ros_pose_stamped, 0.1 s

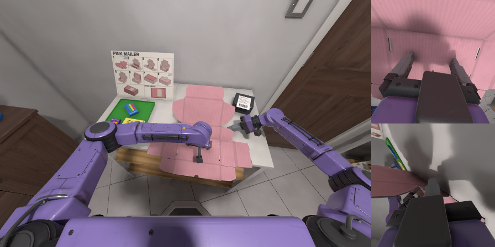R 532 -252 33, 8 81 -58, -19 -56 -81, 0. L 438 -67 18, 27 -6 -96, -21 -98 0, 94. Base. Head 0 52. Camera 123 0 610, 62 0 -79, 0 -100 0
right_pose: {position: {x: 0.5317, y: -0.2520, z: 0.0330}, orientation: {x: -0.882, y: 0.102, z: 0.010, w: 0.459}}
right_gripper: {position: 0.0000}
left_pose: {position: {x: 0.4378, y: -0.0667, z: 0.0181}, orientation: {x: 0.984, y: -0.104, z: 0.141, w: 0.015}}
left_gripper: {position: 0.0940}
base: {forward: 0.0000, left: 0.0000, turn_left: 0.000}
head: {pan: -0.001, tilt: 0.909}

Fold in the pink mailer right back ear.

right_pose: {position: {x: 0.5107, y: -0.2575, z: 0.0418}, orientation: {x: -0.898, y: 0.060, z: -0.030, w: 0.435}}
right_gripper: {position: 0.0001}
left_pose: {position: {x: 0.4401, y: -0.0653, z: 0.0043}, orientation: {x: 0.994, y: -0.105, z: 0.043, w: 0.003}}
